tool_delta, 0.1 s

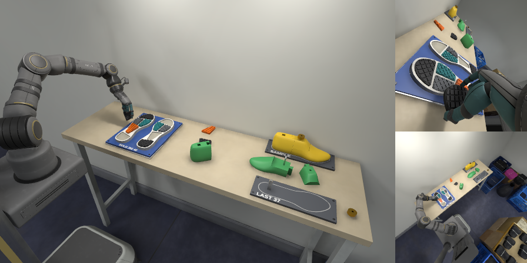R -342 587 1006, -1 100 0, 67 1 -75, 42, tips 12 1 104, 13 75 105, 6 37 55. Base. Camera 662, 0 57 82, 100 -1 0

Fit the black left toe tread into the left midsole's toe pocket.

R555549499499501476485t500507500i500493500m500500500 B500500500
